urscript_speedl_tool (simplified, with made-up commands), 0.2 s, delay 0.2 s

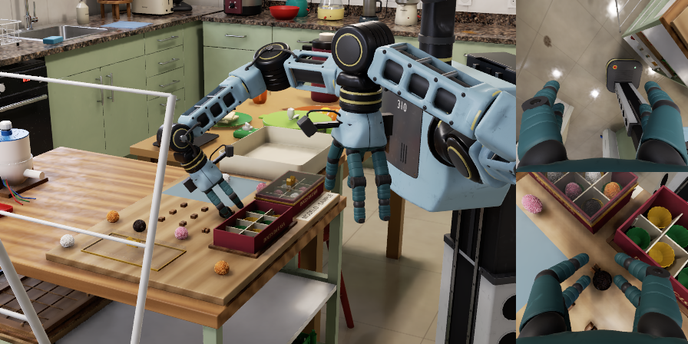R -65 662 1644, 55 82 18, 31 0 -95, 34, tips 18 -25 131, 19 25 131, -19 25 131, -19 -25 131. L 146 395 1020, 0 100 0, -23 0 97, 112, tips 19 66 131, 19 -66 131, -19 -66 131, -19 66 131. Base. Camera 708, 0 33 94, 100 0 0

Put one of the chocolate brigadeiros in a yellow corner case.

right: speedl(in_tool([0.000, 0.000, 0.000, 0.00, 0.00, 0.00]), a=5)
right: rq_move(206)
right: set_thumb([0.000, 0.000, 0.000])
right: set_index([0.000, 0.000, 0.000])
right: set_middle([0.000, -0.007, -0.002])
right: set_ring([0.000, 0.005, 0.001])
left: speedl(in_tool([0.000, 0.000, 0.000, 0.00, 0.00, 0.00]), a=5)
left: rq_move(0)
left: set_thumb([0.000, 0.000, 0.000])
left: set_index([0.000, 0.000, 0.000])
left: set_middle([0.000, 0.000, 0.000])
left: set_ring([0.000, 0.000, 0.000])
set_base([0.000, 0.000, 0.00])
